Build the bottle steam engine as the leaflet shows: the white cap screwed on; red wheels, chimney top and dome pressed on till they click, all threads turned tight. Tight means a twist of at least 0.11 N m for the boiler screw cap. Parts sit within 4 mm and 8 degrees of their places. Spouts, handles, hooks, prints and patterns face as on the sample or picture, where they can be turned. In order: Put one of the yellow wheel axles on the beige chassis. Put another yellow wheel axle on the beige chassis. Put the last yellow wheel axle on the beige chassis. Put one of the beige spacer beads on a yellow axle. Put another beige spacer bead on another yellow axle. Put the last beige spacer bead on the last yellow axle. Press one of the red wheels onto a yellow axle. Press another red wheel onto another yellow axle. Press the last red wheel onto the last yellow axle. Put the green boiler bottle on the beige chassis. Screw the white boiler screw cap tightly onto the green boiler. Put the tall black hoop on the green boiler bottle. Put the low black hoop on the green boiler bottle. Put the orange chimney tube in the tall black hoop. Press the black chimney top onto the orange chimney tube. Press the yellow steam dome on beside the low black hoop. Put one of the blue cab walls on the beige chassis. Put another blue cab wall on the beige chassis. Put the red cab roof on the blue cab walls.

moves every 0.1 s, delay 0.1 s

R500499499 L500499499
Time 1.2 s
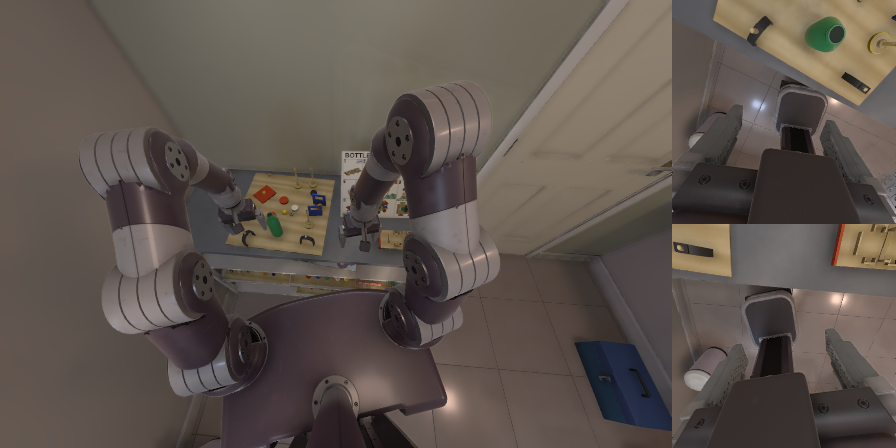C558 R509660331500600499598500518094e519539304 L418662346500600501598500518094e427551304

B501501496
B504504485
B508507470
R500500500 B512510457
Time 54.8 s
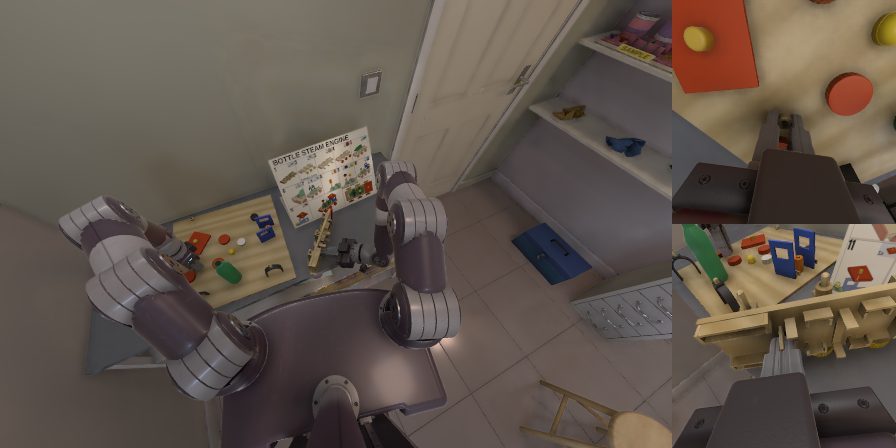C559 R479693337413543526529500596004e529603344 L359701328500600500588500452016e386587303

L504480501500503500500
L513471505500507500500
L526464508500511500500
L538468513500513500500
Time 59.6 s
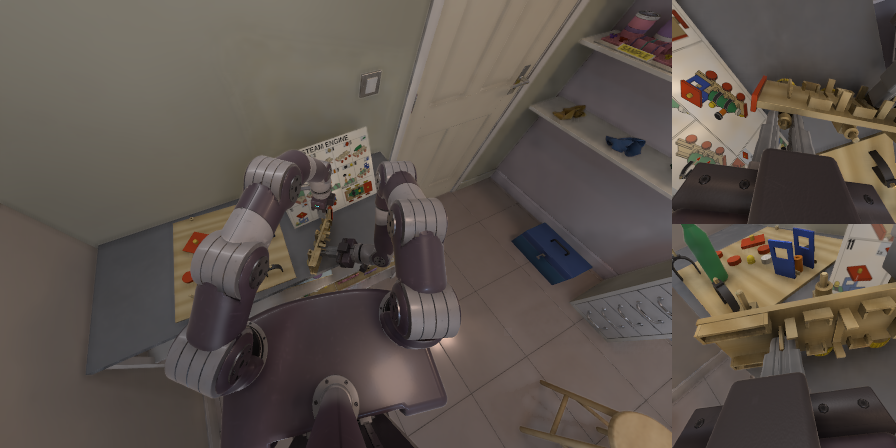C558 R479693337414543526529500596004e528603345 L480679372501600500473500404016e462579321

hold
hold
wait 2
L500499499500500500514
hold
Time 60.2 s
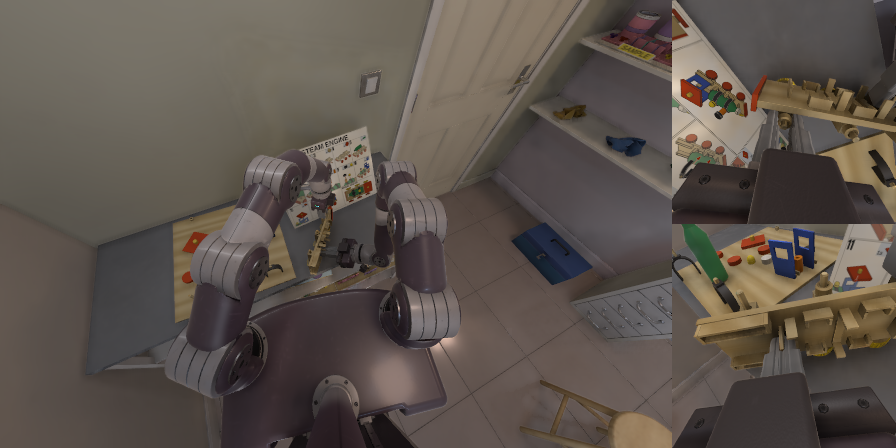C559 R479693337413543526529500596004e528603344 L480679372500600500473500404016e462578321

hold
L499490499
L499476499
L491474499501498501500
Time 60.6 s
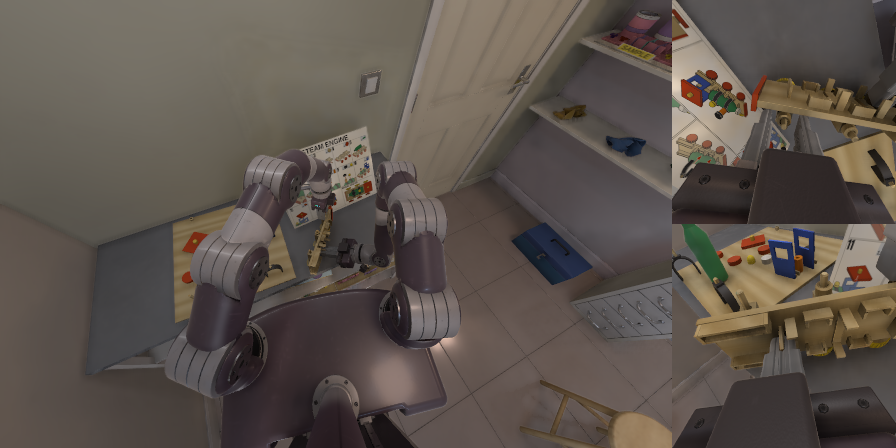C559 R479693337413543526529500596004e528603344 L480678372500600500473500404030e462578320

L479482500502493501500
L465491501503488501500
L454497502504485502507
L449499503505483502500
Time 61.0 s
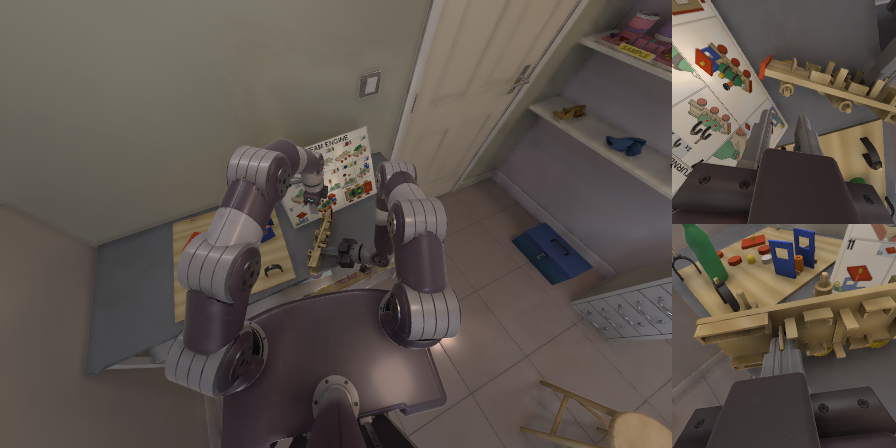C559 R479693337413543526529500596004e528603344 L468670373499600504486504401030e454569318

L447499503505481501500
L447498503506480501500
L447499503506479501500
L447499503507478501500
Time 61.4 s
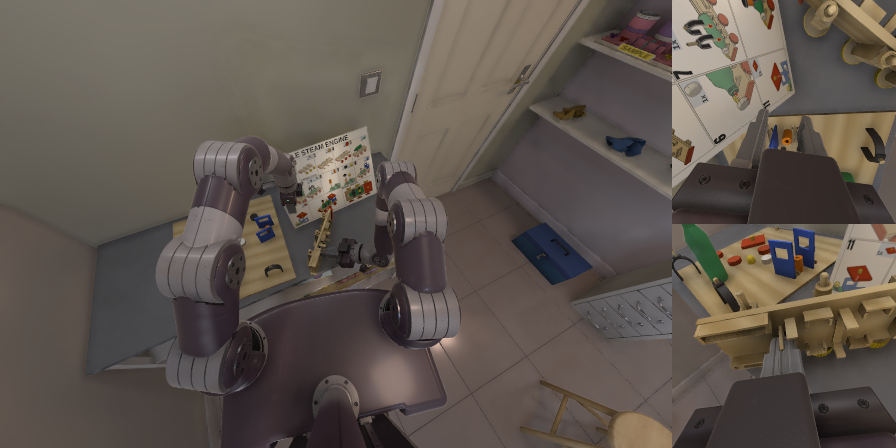C559 R479693337413543526529500596004e529603344 L448670375496599510511511401037e445567318

L447499503507478501500
L447499503508478500500
L447498504509477499500
L447498503509476499500
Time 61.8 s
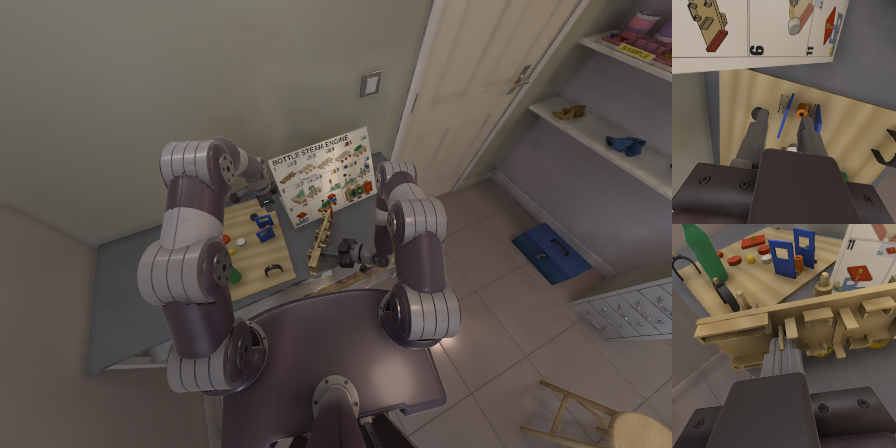C559 R479693337413543526529500596004e529603344 L425670377492598519543520412037e434565316

L447499503509476499500
L448499504509477498500
L447499504510477497500
L447498504510477496500
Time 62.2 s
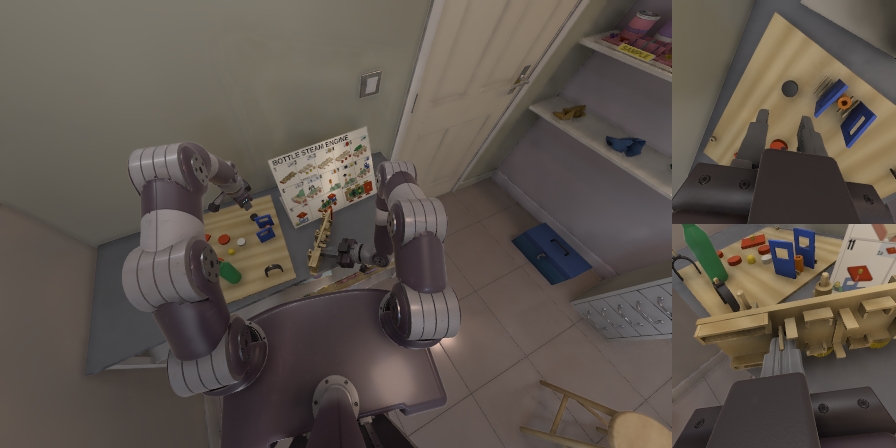C559 R479693337413543526529500596004e529603344 L402669379487595527571528436037e422567315

L447498504510477496500
L447498504511477496500
L447498504511478495500
L447498504511479495500
